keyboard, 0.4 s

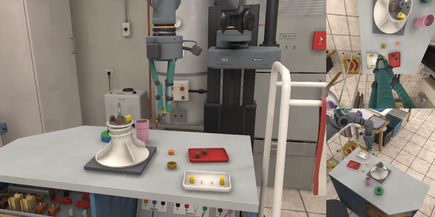R 2 223 802, -1 100 -1, -54 0 84, 13. Camera 436, -1 28 96, 100 2 0

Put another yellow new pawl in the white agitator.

> a66 r34 w49 q13 x4
